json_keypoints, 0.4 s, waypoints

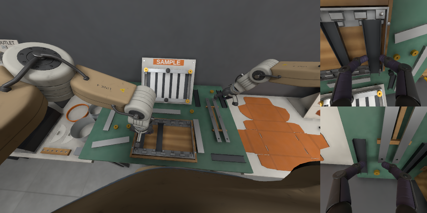R 491 -475 54, 35 -6 -93, 17 98 0, 39, tips 0 -28 146, 0 27 147. L 320 49 68, 18 10 -98, 20 97 14, 25, tips 0 21 145, 0 -21 146. Base. Camera 90 -13 598, 58 -8 -81, -14 -99 0
{"right": {"points": [448.9, -467.4, 166.3, 486.1, -503.8, 54.3, 496.4, -445.8, 54.3], "thumb": [0.0, -28.2, 145.8], "index": [0.0, 27.3, 146.5]}, "left": {"points": [297.6, 36.5, 185.6, 324.2, 70.9, 71.5, 315.0, 27.1, 65.1], "thumb": [0.0, 21.2, 145.1], "index": [0.0, -20.6, 146.0]}, "base": [0.0, 0.0, 0.000]}

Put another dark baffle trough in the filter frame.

{"right": {"points": [464.0, -511.3, 157.4, 506.7, -548.1, 47.6, 516.4, -491.0, 47.5], "thumb": [0.0, -28.3, 145.8], "index": [0.0, 26.6, 146.5]}, "left": {"points": [297.2, 36.7, 186.4, 322.3, 64.3, 71.3, 316.0, 34.3, 66.9], "thumb": [0.0, -5.0, 133.5], "index": [0.0, 15.8, 126.4]}, "base": [0.2, 0.0, 0.000]}
